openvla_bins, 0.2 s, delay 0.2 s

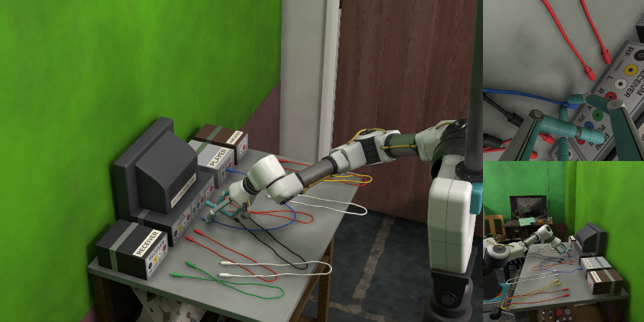R -88 183 2309, -56 53 63, -74 -66 -10, 40, tips 0 53 154, 12 6 200, -12 6 199. Base. Camera 1454, -1 -83 -56

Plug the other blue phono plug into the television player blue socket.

128 128 128 128 128 128 29 128 128 128 125 126 127 131 126 127 128 128 128
